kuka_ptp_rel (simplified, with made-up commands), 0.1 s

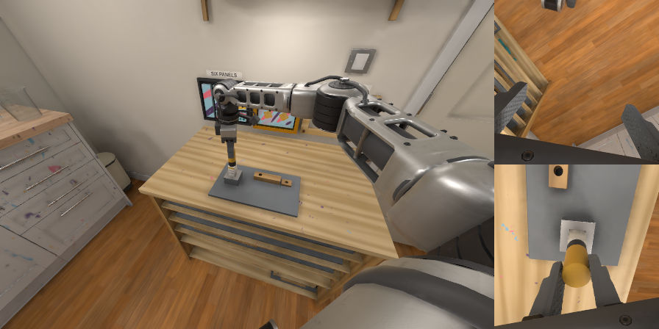R joints 91 28 -96 60 -86 85 147, 577 -207 158, 0 0 -100, -91 42 0, 28. L joints -15 113 34 132 -62 87 -129, 292 279 292, 0 0 -100, 0 100 0, 110. Torso joints 434. Base. Head -27 41. Camera 115 -38 516, 68 -34 -65, -45 -89 0

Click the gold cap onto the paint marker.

R: PTP_REL {A1 0.03, A2 -0.11, A3 -0.08, A4 -0.05, A5 -0.11, A6 0.07, A7 0.03}
R: GRIP(0.0)
